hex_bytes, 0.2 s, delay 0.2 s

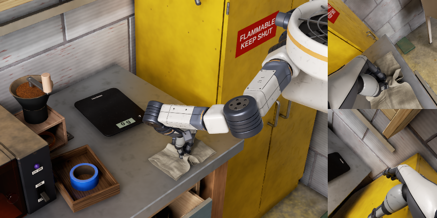R 61 724 1568, 0 100 0, -83 0 56, 96, tips 15 -12 123, 21 106 124, 4 106 125, -13 107 122, -28 104 102. L 68 1065 1224, -1 100 2, -70 1 -71, 0, tips 15 -39 125, 21 -51 126, 3 -49 125, -13 -47 122, -28 -49 109. Camera 1081, 0 59 80, 100 -1 0

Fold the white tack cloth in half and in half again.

800800800800800800000800800800800800800800800800800800800800800800802800783800800800FFF800800800800800800800800800800800800800800800
